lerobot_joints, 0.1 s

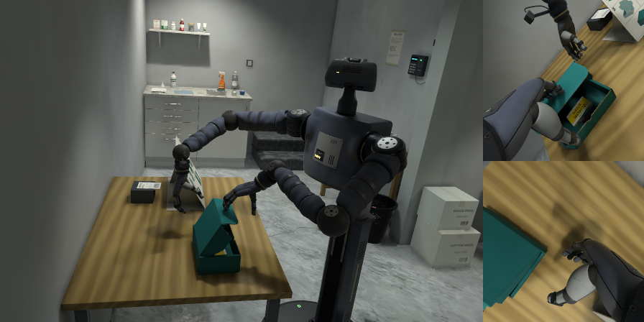R joints 76 62 -95 79 98 -67 36, 500 -359 147, -55 38 -74, 75 -16 -64, 80, tips 15 -1 124, 21 94 125, 4 95 126, -13 95 121, -28 96 107. L joints 62 12 -84 114 29 -75 56, 410 -129 209, 7 -6 -100, -72 69 -9, 90, tips 15 6 125, 21 -98 125, 4 -101 125, -13 -100 122, -28 -99 105. Torso joints 781. Base. Camera 1156 902 861, -55 -77 -34, -83 55 8
{"right_j1.pos": 75.8, "right_j2.pos": 61.5, "right_j3.pos": -95.3, "right_j4.pos": 79.5, "right_j5.pos": 98.3, "right_j6.pos": -67.1, "right_j7.pos": 36.1, "right_grip.pos": 83, "right_thumb_x.pos": 15.0, "right_thumb_y.pos": -0.9, "right_thumb_z.pos": 124.4, "right_index_x.pos": 21.0, "right_index_y.pos": 93.8, "right_index_z.pos": 124.9, "right_middle_x.pos": 4.2, "right_middle_y.pos": 94.7, "right_middle_z.pos": 125.7, "right_ring_x.pos": -12.5, "right_ring_y.pos": 95.3, "right_ring_z.pos": 121.3, "right_little_x.pos": -27.8, "right_little_y.pos": 95.6, "right_little_z.pos": 106.8, "left_j1.pos": 61.6, "left_j2.pos": 11.8, "left_j3.pos": -84.5, "left_j4.pos": 113.8, "left_j5.pos": 29.4, "left_j6.pos": -75.2, "left_j7.pos": 55.9, "left_grip.pos": 94, "left_thumb_x.pos": 14.9, "left_thumb_y.pos": 5.7, "left_thumb_z.pos": 124.5, "left_index_x.pos": 21.0, "left_index_y.pos": -98.4, "left_index_z.pos": 125.4, "left_middle_x.pos": 3.7, "left_middle_y.pos": -101.1, "left_middle_z.pos": 124.6, "left_ring_x.pos": -12.7, "left_ring_y.pos": -99.6, "left_ring_z.pos": 121.6, "left_little_x.pos": -27.6, "left_little_y.pos": -99.5, "left_little_z.pos": 104.9, "t1.pos": 781.2, "forward.pos": 0.0, "left.pos": 0.0, "turn_left.pos": 0.0}

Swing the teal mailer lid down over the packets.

{"right_j1.pos": 75.8, "right_j2.pos": 61.1, "right_j3.pos": -95.3, "right_j4.pos": 79.3, "right_j5.pos": 98.2, "right_j6.pos": -67.1, "right_j7.pos": 36.4, "right_grip.pos": 83, "right_thumb_x.pos": 14.9, "right_thumb_y.pos": -0.9, "right_thumb_z.pos": 124.4, "right_index_x.pos": 20.2, "right_index_y.pos": 94.3, "right_index_z.pos": 125.4, "right_middle_x.pos": 4.2, "right_middle_y.pos": 94.7, "right_middle_z.pos": 125.9, "right_ring_x.pos": -12.6, "right_ring_y.pos": 95.1, "right_ring_z.pos": 121.3, "right_little_x.pos": -27.7, "right_little_y.pos": 96.3, "right_little_z.pos": 106.7, "left_j1.pos": 58.2, "left_j2.pos": 13.4, "left_j3.pos": -87.1, "left_j4.pos": 116.5, "left_j5.pos": 25.1, "left_j6.pos": -75.3, "left_j7.pos": 57.9, "left_grip.pos": 93, "left_thumb_x.pos": 15.0, "left_thumb_y.pos": 4.8, "left_thumb_z.pos": 124.5, "left_index_x.pos": 21.1, "left_index_y.pos": -99.2, "left_index_z.pos": 125.6, "left_middle_x.pos": 4.7, "left_middle_y.pos": -98.1, "left_middle_z.pos": 125.6, "left_ring_x.pos": -12.7, "left_ring_y.pos": -99.8, "left_ring_z.pos": 121.6, "left_little_x.pos": -27.5, "left_little_y.pos": -99.6, "left_little_z.pos": 104.9, "t1.pos": 781.5, "forward.pos": 0.0, "left.pos": 0.0, "turn_left.pos": 0.0}
